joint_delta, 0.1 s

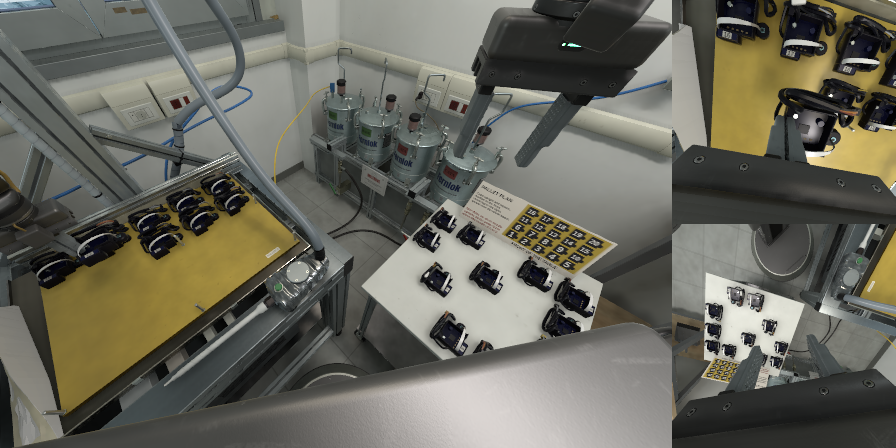R joints 162 35 -113 126 -73 59 -158, 330 -238 1308, 0 0 -100, 42 91 0, 62. L joints 123 60 -135 92 -72 11 -26, 503 541 1018, 7 4 -100, 59 -81 1, 2. Torso joints 773. Base. Head -9 51. Camera 125 -12 1463, 62 -10 -78, -17 -99 0

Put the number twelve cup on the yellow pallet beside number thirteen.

R498500500501501498501500 L402518549415529474412498 T501 B500500500 E499500
